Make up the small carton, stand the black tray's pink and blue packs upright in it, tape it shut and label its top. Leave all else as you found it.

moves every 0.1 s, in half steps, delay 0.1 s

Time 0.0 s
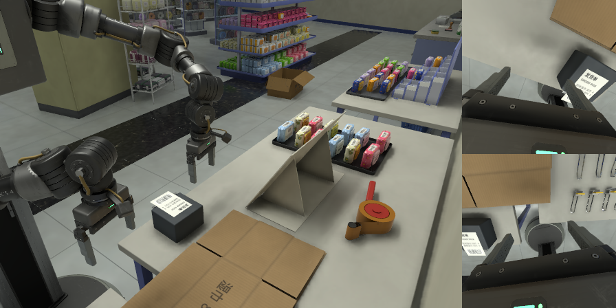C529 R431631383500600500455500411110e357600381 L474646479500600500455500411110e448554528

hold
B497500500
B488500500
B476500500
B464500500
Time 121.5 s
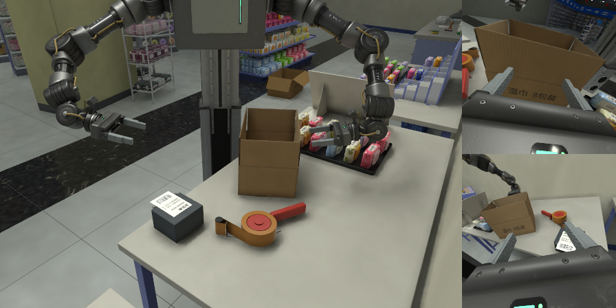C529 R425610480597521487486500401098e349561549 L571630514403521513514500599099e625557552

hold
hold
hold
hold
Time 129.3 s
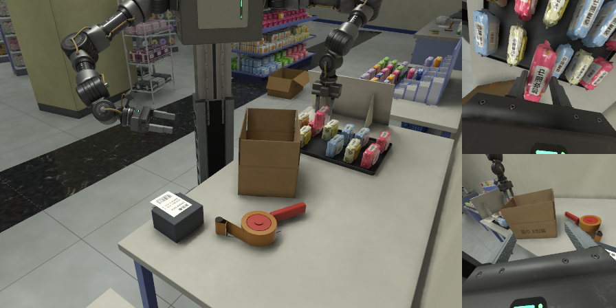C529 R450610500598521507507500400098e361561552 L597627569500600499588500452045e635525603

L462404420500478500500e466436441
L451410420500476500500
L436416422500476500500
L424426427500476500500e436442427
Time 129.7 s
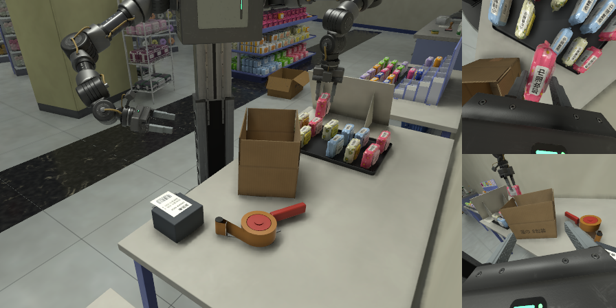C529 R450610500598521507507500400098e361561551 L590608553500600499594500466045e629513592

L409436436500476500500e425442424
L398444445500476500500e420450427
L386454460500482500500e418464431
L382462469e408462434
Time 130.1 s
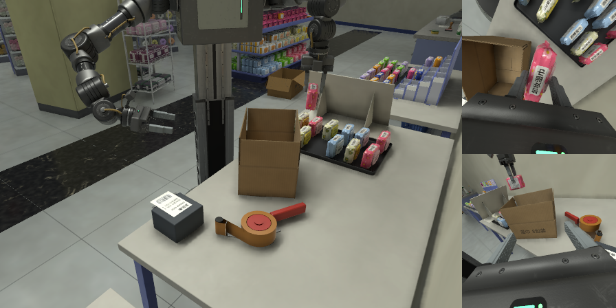C529 R450610499597521507507500400098e361561552 L572595540500600500598500482045e615502577

L378472477e401460439
L379484478e399474442
L384516480e404508444
L402542478e415534449
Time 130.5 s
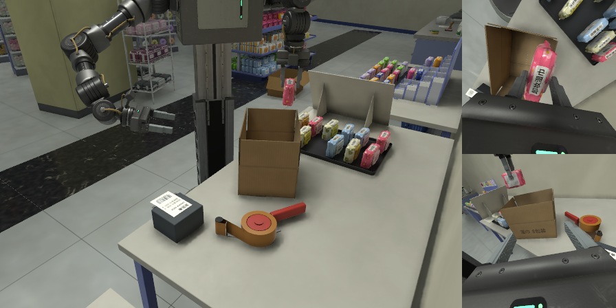C529 R450610500597521507507500400098e361561552 L549589534500600500599500486045e596495564

L443546483e447536467
L479528492e480520486
hold
L505502504
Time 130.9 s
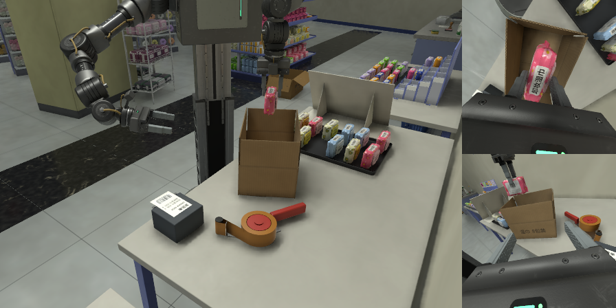C529 R449610499598521507507500400098e361561552 L535597531500600500599500486045e584501557

L502498503500498500500
hold
hold
hold
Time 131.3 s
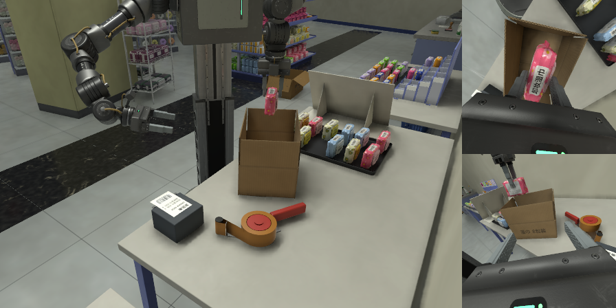C529 R450610500597521507507500400098e361561552 L535597531500600500599500487045e584501557

L507538503499500494500
L513576506498500485500
L515602509497500480500
L514600508497500480500
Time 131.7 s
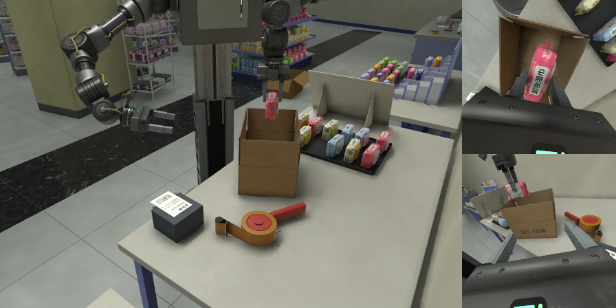C529 R450610500597521507507500400098e361561552 L536604532504600499599496487045e581506555

L514600508497500483500
L515600509497500483500
L522596512e478566495
L528594515e497570502
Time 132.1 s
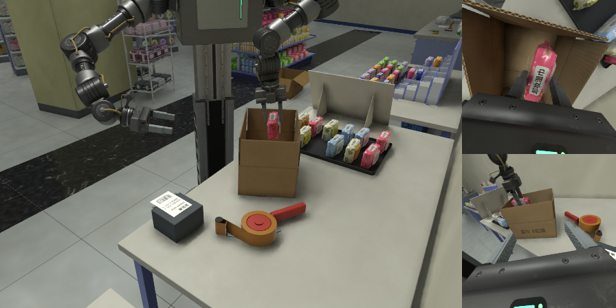C529 R449610499597521507507500400098e361561552 L540627533518598498597482487045e572524551

L532592513e519580512
L532594513e522586517
L529596508e514586519
L523592503e509586523
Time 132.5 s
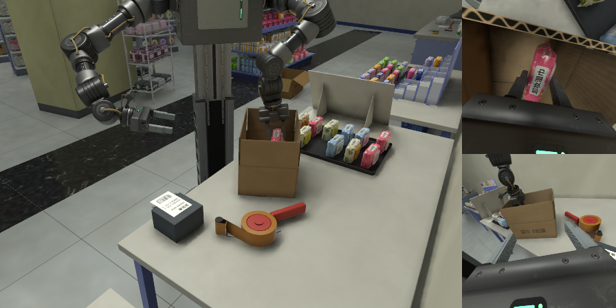C529 R450610500597521507507500400098e361561552 L545644536518598498597481487045e575536553

L513570502e503568520
L506540501e497540511
L500516500
L500504500499500498510
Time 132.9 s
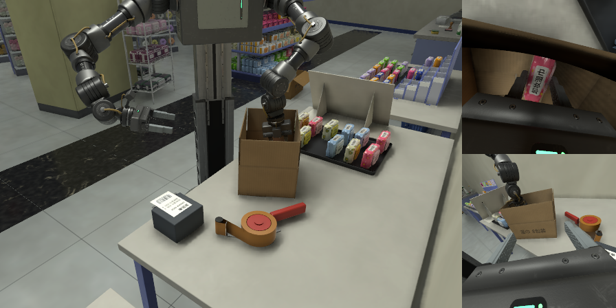C529 R450610499597521507507500400098e361561552 L548659536519598498597481487045e576549557

L500502500500500500508
hold
hold
hold
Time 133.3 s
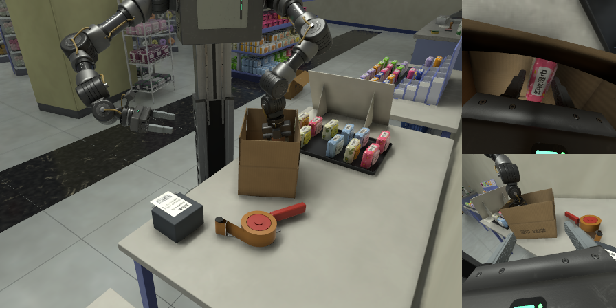C529 R449610500598521507507500400098e361561552 L548660536519598497597481487053e576550557

hold
hold
hold
hold
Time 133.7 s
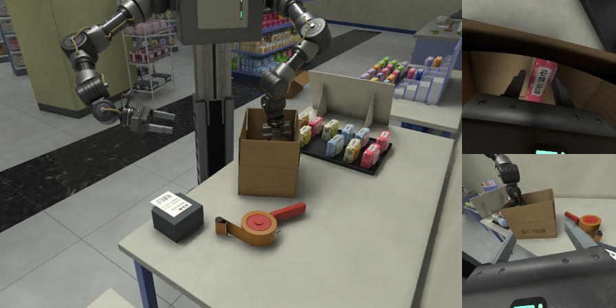C529 R449610500598521507507500400098e361561552 L548659536519598497597481487053e576550557

L494474501
L488444500
L479418496
L472408493
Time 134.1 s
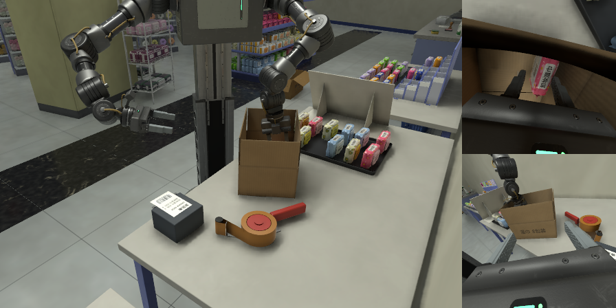C529 R450610499597521507507500400098e361561552 L547653536519598497597481487053e576547556

L469402488
L469400488
L474400488501500502500e486416485
L478398490502500503500e492402491
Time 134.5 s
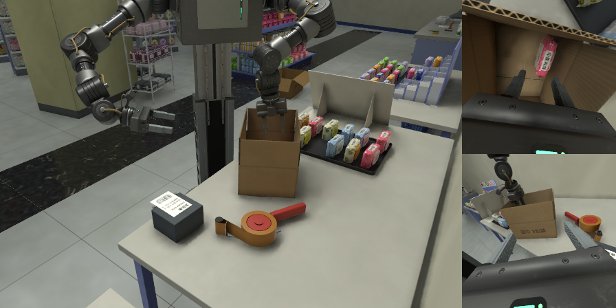C529 R449610499598521507507500400098e361561552 L540631534518598497597482487053e575530552

L483396492501500506500e505404497
L493402497502500508507e513414506
L533418512e548426520
L577442530502502503500e583442536
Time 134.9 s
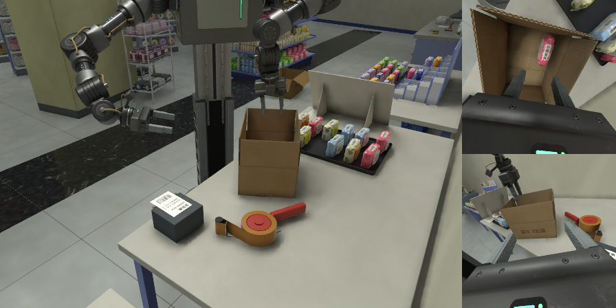C529 R449610500598521507507500400098e361561552 L538613532514599498598486487053e576515552

L608468542502512503500
L621488548503522505500
L625502550503526505500
L619506549503526505500
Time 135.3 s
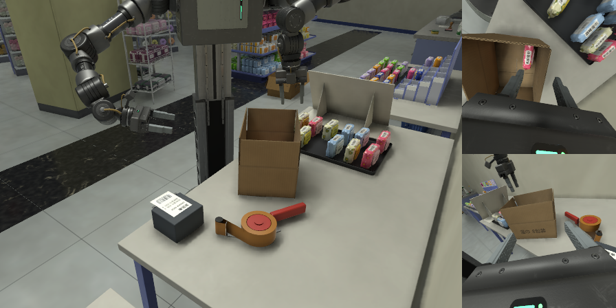C529 R450610499597521507507500400098e361562552 L559607541511599498597489477060e596507562

L616510548503528505500
L616514548503528505500e604506596
L616524548503528505500e589514595
L613536546503526505500e586540602
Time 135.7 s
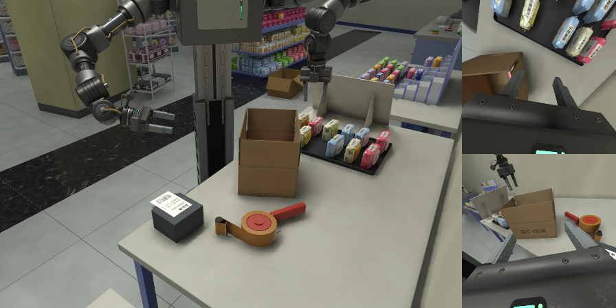C529 R449610499598521507507500400098e361562552 L583609551507600498591493459060e618508579

L610554545504528507500e575552599
L600570540503528505500e557556585
Re500500500 L582588534501528506500e537566564
L563604527503526505500e521570541
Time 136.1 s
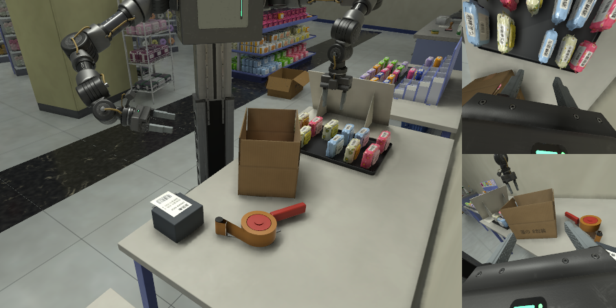C529 R450610500597521507507500400098e361561552 L606623560502600499580498440060e634520601

L544616518502518503500
L528616511500510500500
L512582504
L504540502498502501500
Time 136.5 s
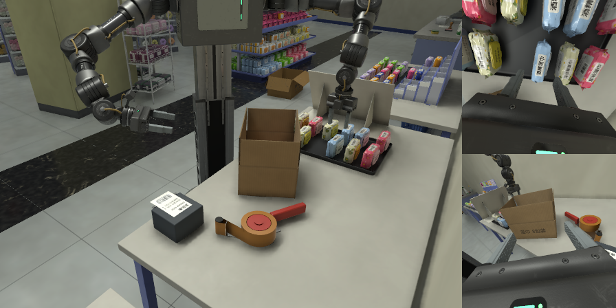C529 R449610499597521507507500400098e361562552 L612643563500600501575500434060e635531603

L497512499
L498502501
hold
hold
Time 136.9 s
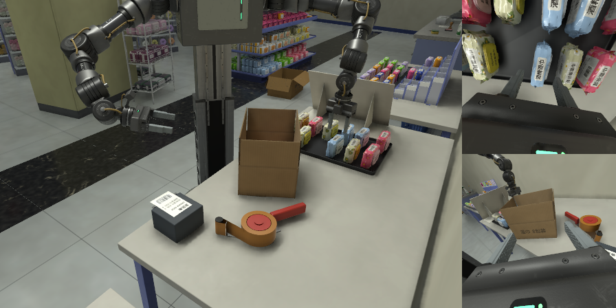C529 R449610500597521507507500400098e361562552 L612646563500600500575500433060e634534602

hold
L502534499500494500500
L503564498500490500500
L503574501500492500500
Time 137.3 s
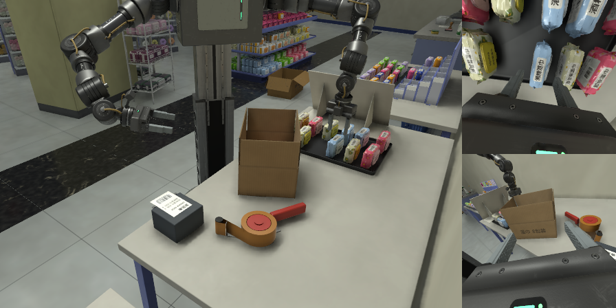C529 R449610500598521507507500400098e361562552 L613652563499600500577500436060e633539601

L503556498499496498495
L500534500
L500514500500500500477
L498502501500500500500
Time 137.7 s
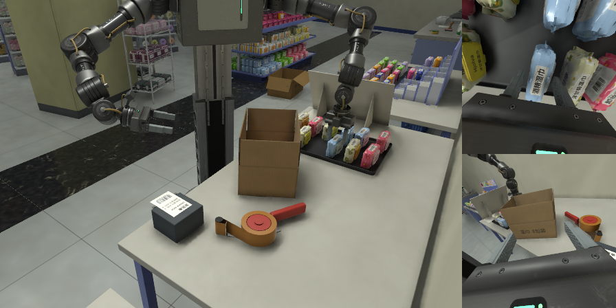C529 R450610499597521507507500400098e361562552 L613661562500600500578500437044e630544599

hold
hold
L502500499500500500492
hold
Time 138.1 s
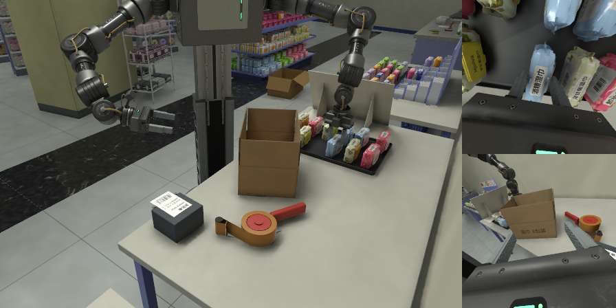C529 R450610500597521507507500400098e361562552 L613661563500600500578500437044e630544599

L500498500
L500492500
L500478500
L500446500
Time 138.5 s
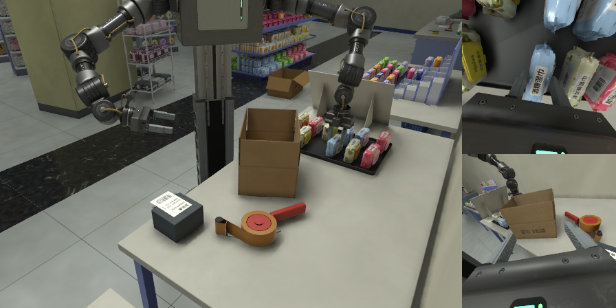C529 R450610499597521507507500400098e361562552 L613660562500600500578500437044e630544599

L497412499
L489388497
L476378496e515424509
L460380489500494500500
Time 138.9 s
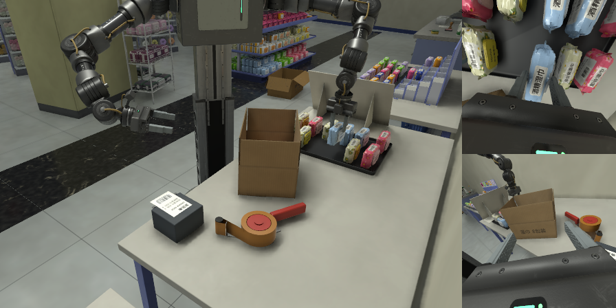C529 R450610500597521507507500400098e361562552 L612642562500600499578500437044e634535603

L447386486501490502500
L436390480501486502500
L431394479502484499500
L425396478502482499500
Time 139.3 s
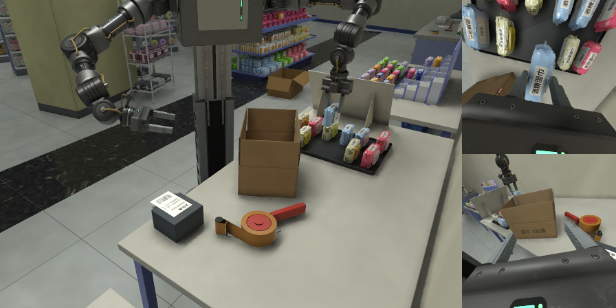C529 R450610500598521507507500400098e361562552 L601620559500600499582500443044e635522602

L422400475500482500500
L417406471500482500500e459434445
L412410467500482500500e445418437
L408422465501482502500e434422435
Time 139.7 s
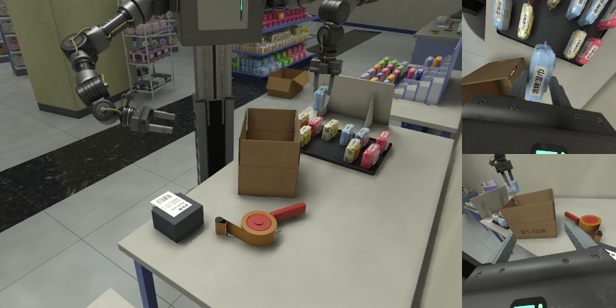C529 R450610500597521507507500400098e361562552 L584598553500600499589499455044e626506589

L400436460501482502500
L393456455500478500500
L390480450500474500500
L389506446500470500500
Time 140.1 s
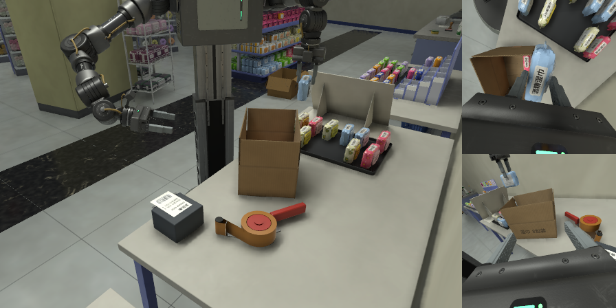C529 R450610500597521507507500400098e361562552 L566589546500600500594500467044e615498579

L390524443500468500500
L393532444500476500500e399526428
L396534449498486501500e401526439
L431526467498494501500e435518463
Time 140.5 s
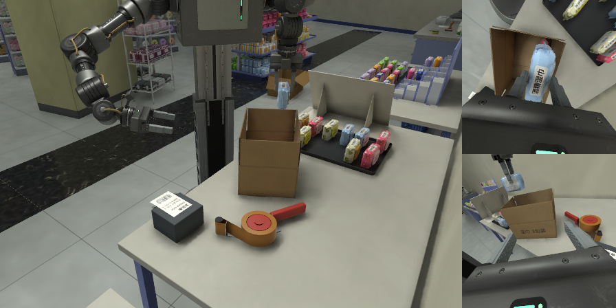C529 R450610499597521507507500400098e361562552 L544594534500600501599500485044e595501563

L467514485
hold
L503502501
hold
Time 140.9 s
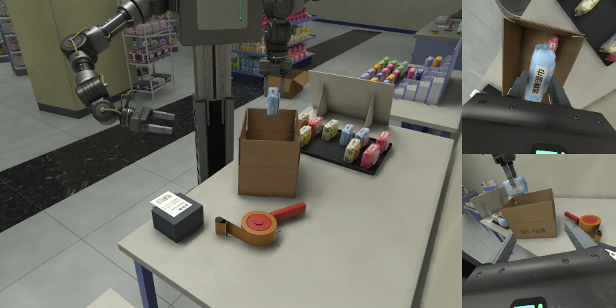C529 R449610499598521507507500400098e361562552 L537597531500600500599500487044e586504557

hold
hold
hold
L496536505500500507500
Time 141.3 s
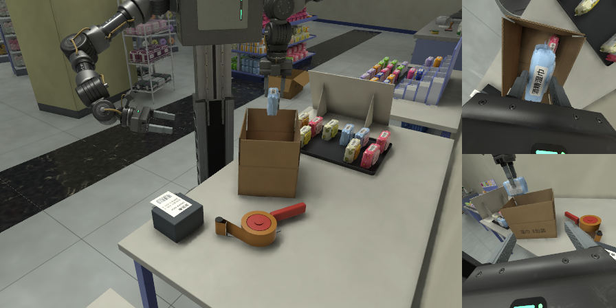C529 R449610499598521507507500400098e361562552 L537597531500600500599500487044e586504557

L491576508502500515500
L490602511504500518500
L491602508503500520500
L489600509502500518500
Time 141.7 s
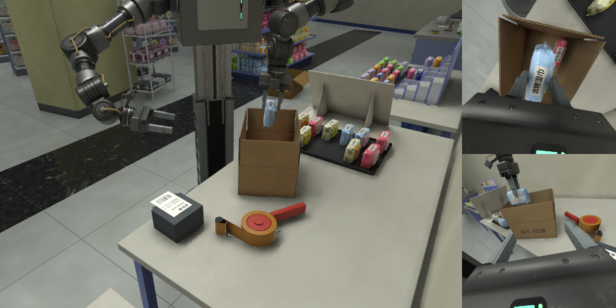C529 R450610500597521507507500400098e361562552 L535612532491600502599509487044e589515557

L486598511501500516500
L479596515500502512500
L477596519e480568498
L473596521e470568497
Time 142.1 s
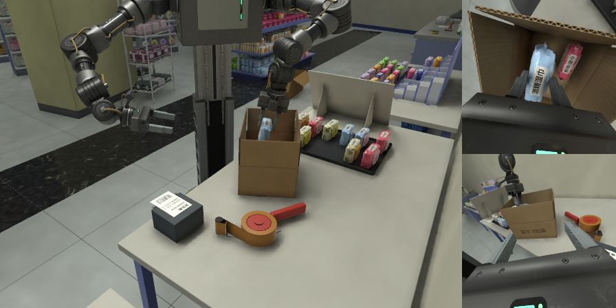C529 R450610500597521507507500400098e361562552 L532632534481598503597519486044e592532559

L472594519e467570499
L475594513e463572501
L478590506
L488570503
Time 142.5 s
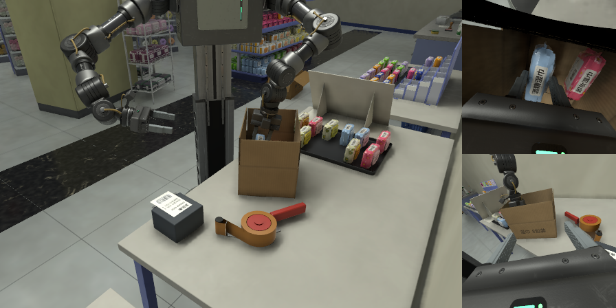C529 R449610499597521507507500400098e361562552 L526654538481598503597519486044e583549559

L497542502
L500516500
L501504502500500500510
L500500500500500500509
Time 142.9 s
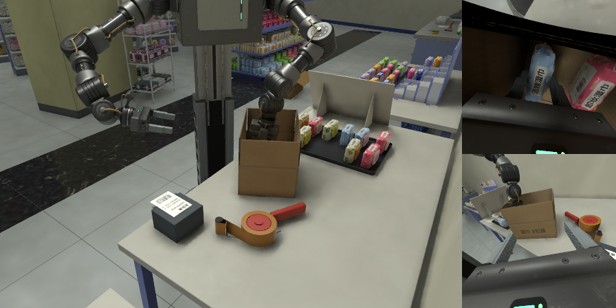C529 R450610499597521507507500400098e361562552 L525659538481598503597519486044e581553560

hold
hold
hold
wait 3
L506474501
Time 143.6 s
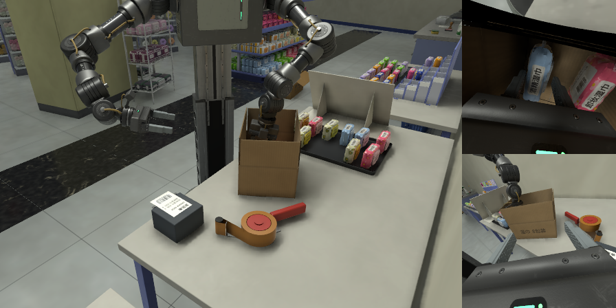C529 R449610500598521507507500400098e361562552 L525659538481598502597519486053e581553560

L511444498
L520418490
L525406487
L527400483
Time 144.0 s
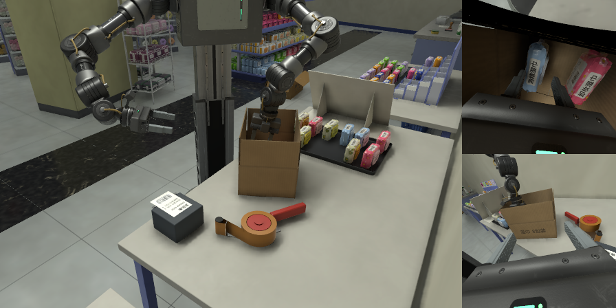C529 R449610499598521507507500400098e361562552 L528648537481598502597519486053e588543559

L526402484
L521400485501500497500e518420496
L519398486501500494500
L513398487500500493500
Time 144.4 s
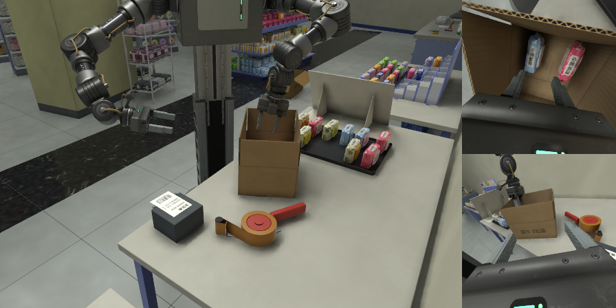C529 R450610500598521507507500400098e361562552 L533630534481598502597519486053e592532559

L517402490500500493507
L554428500
L596456507501500497500
L628486513
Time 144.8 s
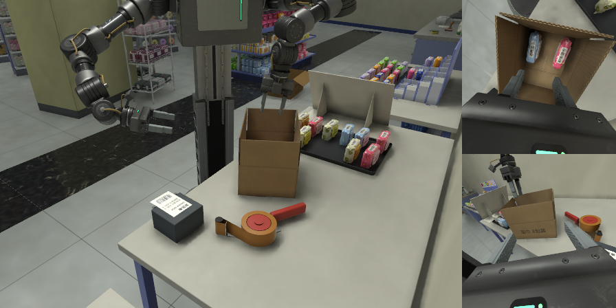C529 R449610499598521507507500400098e360562552 L537612532486599502598514486060e595518560

L638504514e588490563
L634516516e582498565
L633520514e572502564
L629522512493508500500e568506569
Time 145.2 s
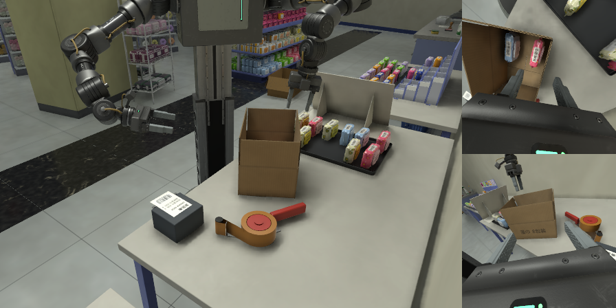C529 R450610500597521507507500400098e360562552 L564611535486599502598514486060e612515572

L631524511487516498500e569506575
L633526510483524499500e563510576
L633528510480526498500e556510576
L632532508478526499500
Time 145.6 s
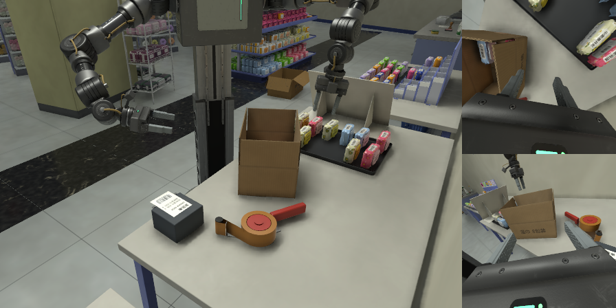C529 R449610499598521507507500400098e361562552 L593616537486599495596512473060e628517591

L629534508478526499500
L627538509478528499500
L623546509478528499500e530542557
L620556508477528497500
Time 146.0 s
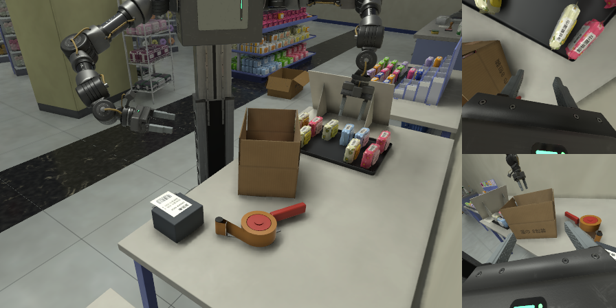C529 R450610500597521507507500400098e361562552 L616623539484598485590508457060e634521601

L613568508480526498500
L599586508487518498500
L571596505
L539574502
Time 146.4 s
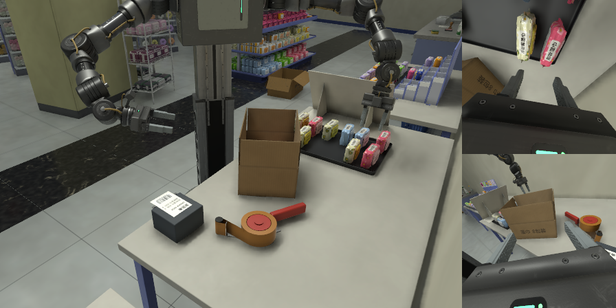C529 R450610500597521507507500400098e361562552 L639636541482595476581501442060e636531606

L513540499499500498500
L499512498
hold
hold
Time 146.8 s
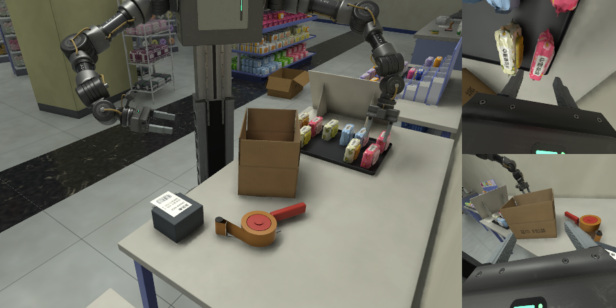C529 R450610499597521507507500400098e361562552 L644646541482595475581500441060e633539603

hold
hold
hold
L499534498
